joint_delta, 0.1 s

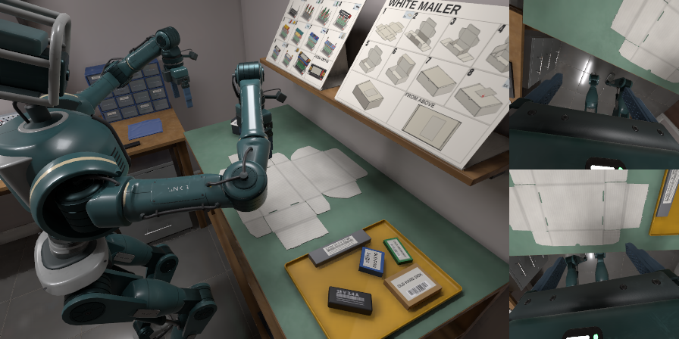R joints 88 34 -64 91 -92 115 -124, 485 -172 258, 0 0 -100, 0 -100 0, 110. L joints 97 46 -68 102 101 -115 60, 430 216 299, 0 0 -100, 0 -100 0, 110. Torso joints 364. Base. Camera 113 -761 703, 41 68 -61, 82 -57 -8

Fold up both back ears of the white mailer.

R500501501501501501501500 L501499500501501499502500 B542503442
